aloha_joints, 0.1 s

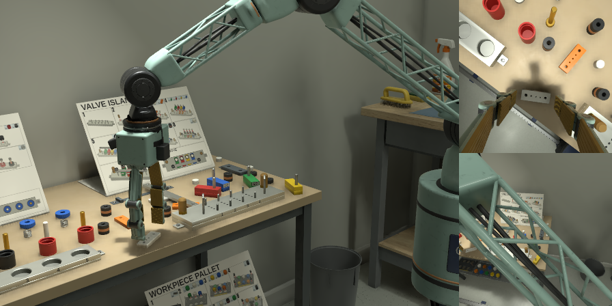R joints 60 49 72 0 58 37, 507 -817 51, 0 0 -100, -99 11 0, 93. Torso joints 21. Base. Camera 1758 -305 621, -93 -23 -28, -23 97 -2
[1.042, 0.861, 1.265, -0.002, 1.013, 0.641, 0.53, 0.021, 0.000, 0.000, 0.000]

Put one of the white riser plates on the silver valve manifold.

[1.043, 0.869, 1.269, -0.001, 1.000, 0.642, 0.53, 0.021, 0.000, 0.000, 0.000]
